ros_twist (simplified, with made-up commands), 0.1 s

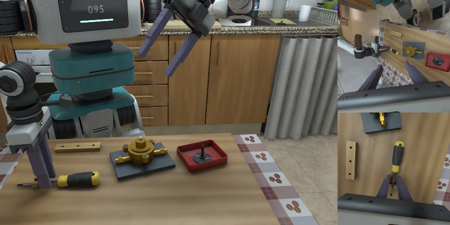R 397 -236 35, 3 5 -100, 90 -43 0, 26. L 435 53 298, 1 -64 -77, -1 76 -64, 80. Base. Camera 1007 -244 484, -77 45 -45, 50 87 0

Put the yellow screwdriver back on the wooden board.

right_twist: {linear: {x: -0.031, y: -0.001, z: 0.202}, angular: {x: 0.00, y: 0.00, z: 0.00}}
right_gripper: {position: 0.066}
left_twist: {linear: {x: 0.000, y: 0.000, z: 0.000}, angular: {x: 0.00, y: 0.00, z: 0.00}}
left_gripper: {position: 0.080}
cmd_vel: {linear: {x: 0.000, y: 0.000}, angular: {z: 0.00}}
